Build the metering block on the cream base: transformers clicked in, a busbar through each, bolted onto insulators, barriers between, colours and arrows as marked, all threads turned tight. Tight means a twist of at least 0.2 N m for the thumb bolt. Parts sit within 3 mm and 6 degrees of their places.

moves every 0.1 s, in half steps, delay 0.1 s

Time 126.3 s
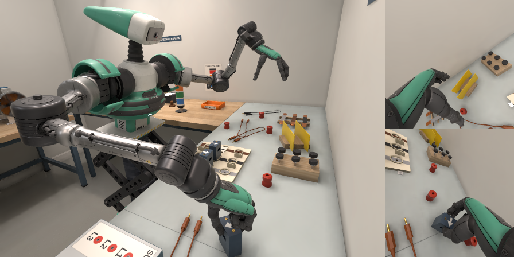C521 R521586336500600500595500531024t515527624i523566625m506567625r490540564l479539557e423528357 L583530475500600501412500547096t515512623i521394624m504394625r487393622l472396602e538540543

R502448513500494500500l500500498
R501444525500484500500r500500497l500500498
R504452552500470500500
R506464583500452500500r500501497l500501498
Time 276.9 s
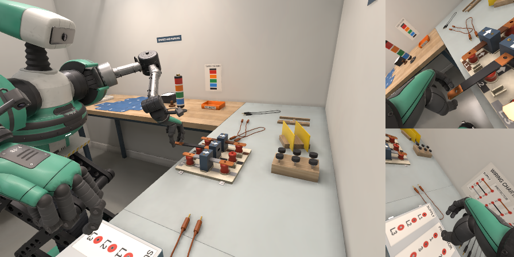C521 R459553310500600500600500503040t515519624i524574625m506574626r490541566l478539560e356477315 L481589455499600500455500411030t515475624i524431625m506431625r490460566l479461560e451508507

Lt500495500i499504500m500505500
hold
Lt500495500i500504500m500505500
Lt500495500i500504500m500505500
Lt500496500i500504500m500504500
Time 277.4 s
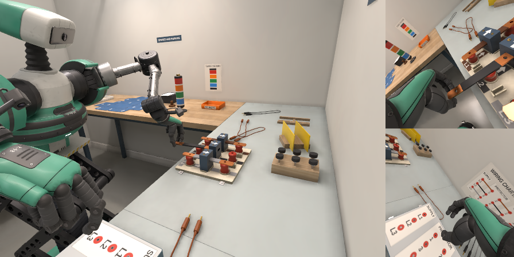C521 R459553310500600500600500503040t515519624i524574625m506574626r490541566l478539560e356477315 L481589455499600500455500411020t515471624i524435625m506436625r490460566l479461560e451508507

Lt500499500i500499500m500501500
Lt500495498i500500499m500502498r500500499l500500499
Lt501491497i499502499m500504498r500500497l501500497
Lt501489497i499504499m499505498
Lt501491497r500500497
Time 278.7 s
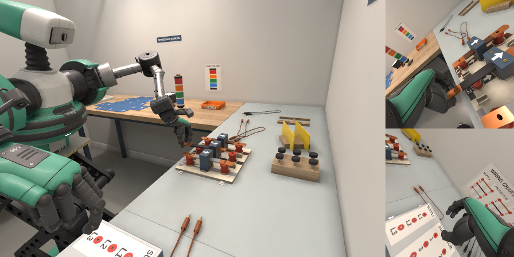C521 R459552310500600500600500503040t515519624i524574625m506574626r490541566l478539560e356477315 L491589450499600501454500411016t515468624i524437625m506438625r491460558l479461552e453509501

L536496481
L534492483r499499499l500499499
L533494484
L530498484
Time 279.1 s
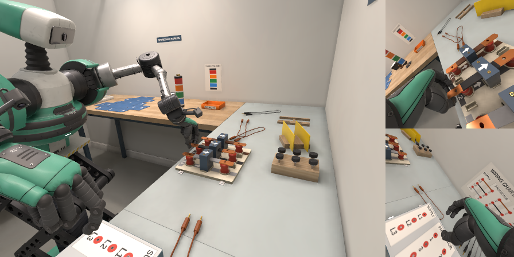C521 R459553310500600500600500503040t515519624i524574625m506574626r490541566l478539560e356477315 L498588446499600501454500411016t515468624i524437625m506438625r490459557l479460552e455510496

L521500489
Lr500498499l500499500
L501498499
L500498500499500499500
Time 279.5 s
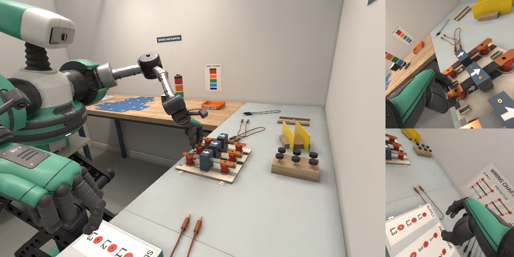C521 R459553310500600500600500503040t515519624i524574625m506574626r490541566l478539560e356477315 L502588444499600501454500411016t515468624i524437625m506438625r490458556l478459551e456511492

hold
L500500500t500495499i499502499m500503499
Lt501500500i500500501m500501500
Lt500501500i500499500m500499500
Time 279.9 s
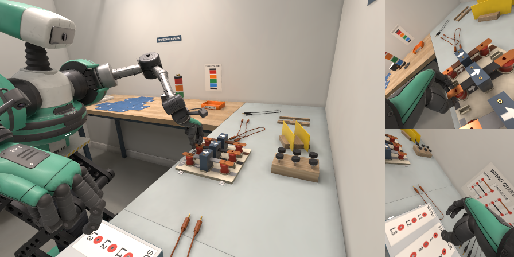C521 R459553310500600500600500503040t515519624i524574625m506574626r490541566l478539560e356477315 L502588444499600500454500411017t515469624i523437625m506438625r490457556l478458551e456511493

Lt500501500i500498500m500498500
Lt500502500i500497500m500497500
Lt500502500i500497500m500497500
Lt500503500i500496500m500496500
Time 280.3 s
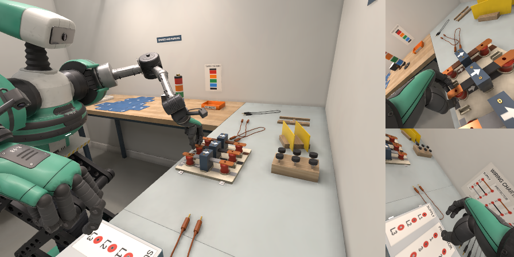C521 R459553310500600500600500503040t515519624i524574625m506574626r490541566l478539560e356477315 L502588444499600500454500411021t515471624i524435625m506435625r490457556l478458551e456511493

Lt500503500r500502503l501502503
Lt500503500m500497500r500501503l500501503
Lr500502506l501502506
L500486500r500501504l500501504
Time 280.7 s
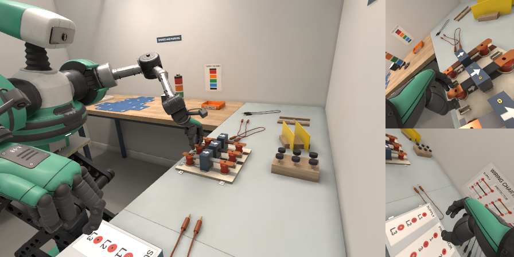C521 R459553310500600500600500503040t515519624i524574625m506574626r490541566l478539560e356477315 L502588444499600500454500411028t515474624i524431625m506431625r490458559l478460554e456511493

L500464500t500501500l500500502
L500438500r500500502l500500502e493468505
L499422501r500500502e489456506
L499420501r500500502l501501503e489460506
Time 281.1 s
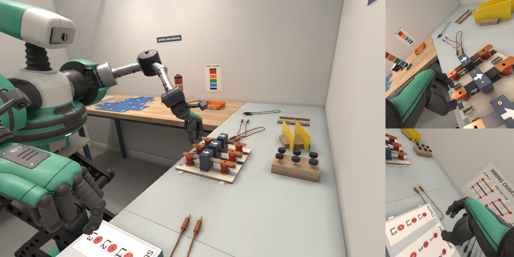C521 R460553310500600500600500503040t515519624i524574625m506574626r490541566l478539560e356477315 L502580444499600500454500411029t515475624i524431625m506430625r490459563l478460557e455508494

L500434500r500500502
L500458500r500500502
L500480500
hold
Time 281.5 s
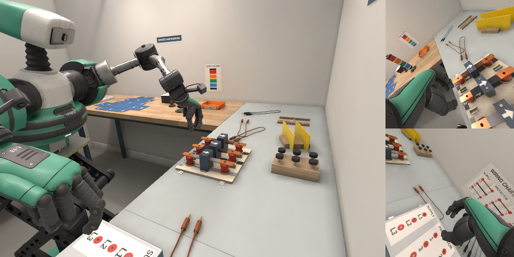C521 R459553310500600500600500503040t515519624i524574625m506574626r490541566l478539560e356477315 L502568444499600500454500411029t515475624i524431625m506430625r490459565l479461560e453501495

L500500500
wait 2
B500501500
B503505497
B510512491
B517521483
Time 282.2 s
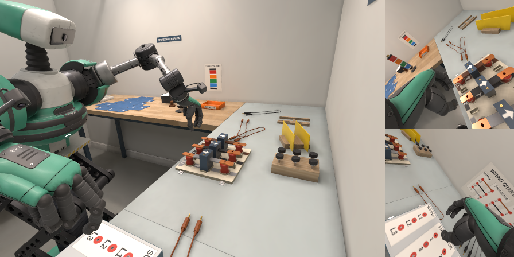C521 R459553310500600500600500503040t515519624i524574625m506574626r490541566l478539560e356477315 L502568444499600500454500411029t515475624i524431625m506430625r490459566l479461560e453501495

L506504505500500500500 B524530477
B530538471
B535544467
B539548463
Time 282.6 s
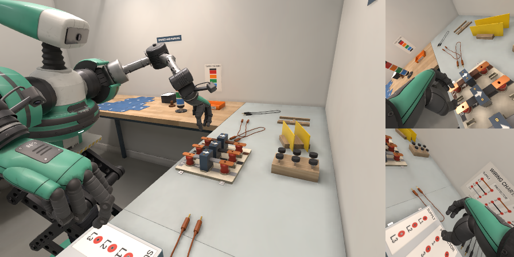C521 R463553314500600500600500497040t515519624i524574625m506574626r490541566l478539560e360477325 L513568445500600500448500414030t515475624i524431625m506430625r490459566l479461560e468501499

B541551461
B543553459
B543553459
B542551460
